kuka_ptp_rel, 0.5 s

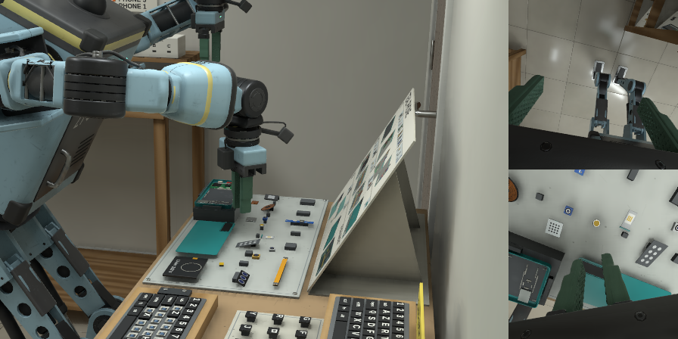R joints 128 47 -107 106 -85 79 21, 498 -238 909, 0 0 -100, 59 -81 0, 21. L joints 141 57 -77 131 122 -105 80, 329 231 1105, 0 0 -100, 0 -100 0, 110. Torso joints 400. Base. Camera 756 -1616 1405, -16 94 -29, 98 17 1

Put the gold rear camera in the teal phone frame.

R: PTP_REL {A1 -0.83, A2 5.69, A3 -1.79, A4 -14.49, A5 1.04, A6 -0.15, A7 8.91}
L: PTP_REL {A1 -0.26, A2 0.09, A3 -0.14, A4 0.12, A5 -0.22, A6 0.15, A7 -0.07}
SET_torso({t1 1.3})
